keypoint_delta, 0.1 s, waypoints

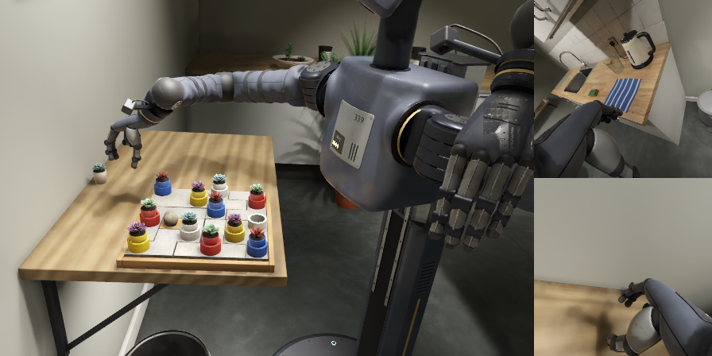R -340 428 963, -13 99 -7, -88 -8 47, 54, tips 15 12 125, 24 81 125, 7 82 126, -10 40 66, -21 39 60. L 231 220 403, 0 100 0, 63 0 78, 96, tips 15 12 123, 21 -106 124, 4 -106 125, -13 -107 122, -28 -104 102. Camera 1410, 3 43 90, 100 -6 0

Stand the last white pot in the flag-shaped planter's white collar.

R492500510496500494495499509t499500500i500500500m500500500r500500500l500500500 L500500499501500500500500501
